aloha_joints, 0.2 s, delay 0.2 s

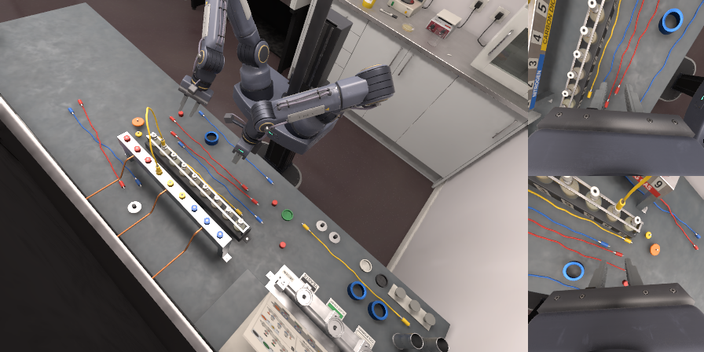R joints -4 21 19 117 -61 49 30, 458 -159 175, 39 -15 -91, 46 -82 34, 32. L joints 15 26 36 103 -31 55 -38, 464 126 189, 13 -20 -97, -95 -32 -6, 32. Torso joints 522. Base. Camera 904 463 956, -49 -24 -84, -67 72 18
[0.263, 0.449, 0.621, 1.800, -0.547, 0.954, -0.658, 0.29, -0.069, 0.362, 0.340, 2.040, -1.073, 0.848, 0.529, 0.29, 0.522, 0.000, 0.000, 0.000]

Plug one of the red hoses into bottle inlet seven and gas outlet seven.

[0.116, 0.531, 0.506, 1.754, -0.758, 1.151, -0.589, 0.29, -0.072, 0.513, 0.346, 1.888, -1.030, 1.082, 0.131, 0.29, 0.522, 0.000, 0.000, 0.000]
